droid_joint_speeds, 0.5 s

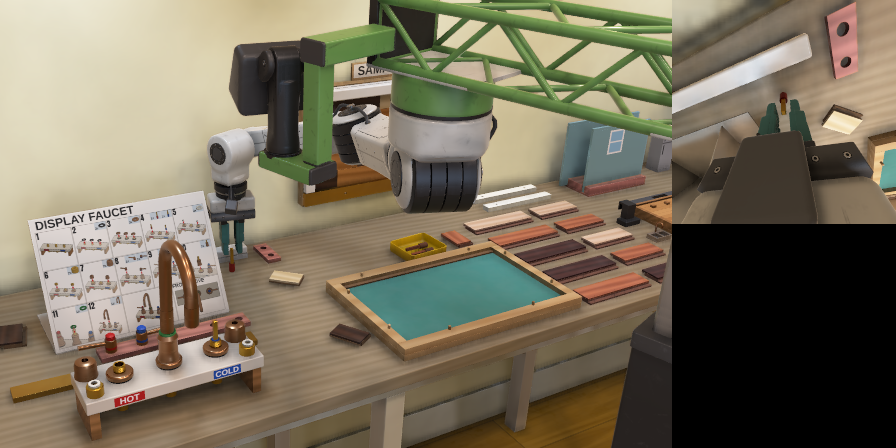R joints 38 82 -109 42 -81 71 -147, 951 -154 853, 0 0 -100, -50 -87 0, 19. Torso joints 440. Base. Camera -320 948 1670, 60 -68 -41, -74 -67 3

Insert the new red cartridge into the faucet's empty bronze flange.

[-0.01, -0.02, 0.00, -0.03, 0.00, 0.00, 0.00, 1.00, 0.000, 0.000, 0.000, 0.000]
